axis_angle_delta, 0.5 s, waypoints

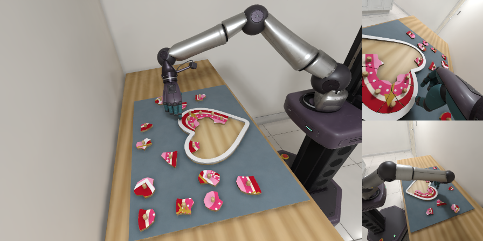R 618 -107 71, -2 1 -100, 10 99 1, 15, tips 15 26 125, 15 68 126, 7 43 74, -10 40 66, -22 39 59. Base. Camera 673 514 561, -7 -76 -64, -98 18 -11

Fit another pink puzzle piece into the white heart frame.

position: 11.6 -2.2 -0.1; rotation: -0.02 -0.01 -1.00 44.4; thumb: 0.0 -0.1 0.0; index: 0.0 0.0 0.0; middle: -0.1 0.0 0.0; ring: 0.0 0.0 0.0; little: 0.0 0.0 0.0
base: 0.0 0.0 0.0
